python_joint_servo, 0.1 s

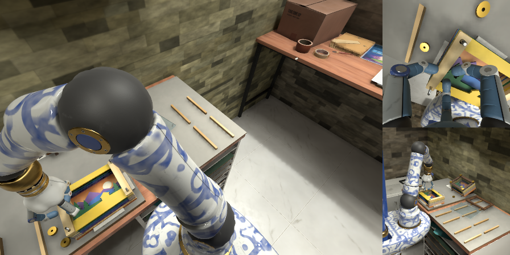R joints -33 18 10 111 1 51 132, 362 286 87, -4 5 -100, -1 -100 -5, 26, tips 0 -25 133, 16 10 132, -17 10 132. Torso joints 543. Base. Camera 0 103 663, 50 -40 -77, -63 -78 0
arm.servo_j([-0.568, 0.320, 0.176, 1.931, 0.016, 0.893, 2.308])
arm.gripper.move(0.026)
arm.move_thumb(0.000, -0.025, 0.133)
arm.move_index(0.016, 0.010, 0.132)
arm.move_middle(-0.017, 0.010, 0.132)
torso.move(0.543)
base.move(0.000, 0.000, 0.000)

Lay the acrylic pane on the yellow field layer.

arm.servo_j([-0.567, 0.300, 0.177, 1.913, 0.020, 0.929, 2.307])
arm.gripper.move(0.039)
arm.move_thumb(0.000, -0.029, 0.133)
arm.move_index(0.023, 0.014, 0.132)
arm.move_middle(-0.023, 0.014, 0.132)
